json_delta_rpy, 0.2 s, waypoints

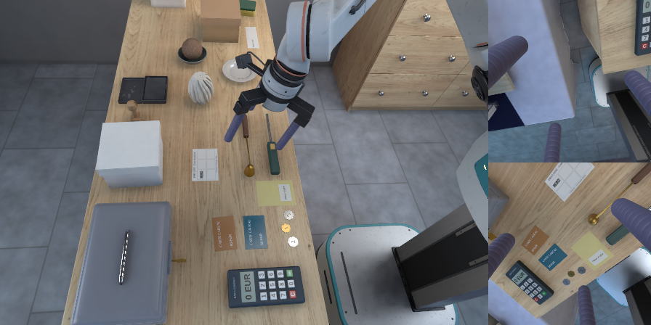R 651 -161 1072, 26 0 -96, 0 -100 0, 116. L 628 333 1104, 0 0 -100, 0 -100 0, 116. Camera 743 262 1592, -10 -54 -83, -99 7 8

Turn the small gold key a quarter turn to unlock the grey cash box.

{"right": {"position": {"x": 0.9, "y": 2.0, "z": -1.1}, "rotation": {"roll": 0.0, "pitch": -0.4, "yaw": 0.0}, "grip": 0.66}, "left": {"position": {"x": 0.0, "y": 0.2, "z": -0.2}}}
